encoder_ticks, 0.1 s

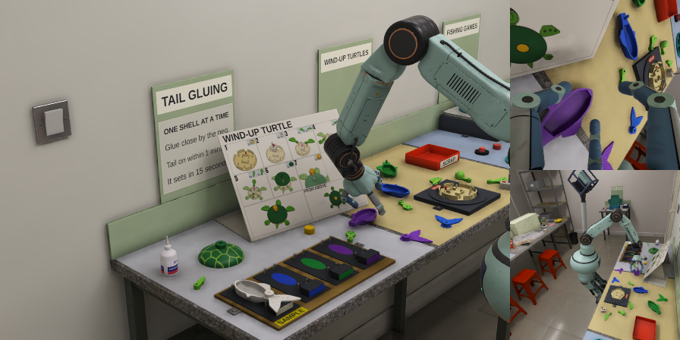R joints 8 42 106 119 -46 25, 431 -227 53, -12 -63 -76, -92 -21 32, 79, tips 0 -48 147, 41 24 147, -41 24 147. Torso joints 285. Base. Camera -163 1538 823, 45 -82 -34, -88 -47 -3
2138,2529,3251,3405,1522,2330,79,0,-48,147,41,24,147,-41,24,147,285,0,0,2048

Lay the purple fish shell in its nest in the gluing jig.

2139,2552,3246,3388,1532,2353,79,0,-48,147,41,24,147,-41,24,147,285,0,0,2048
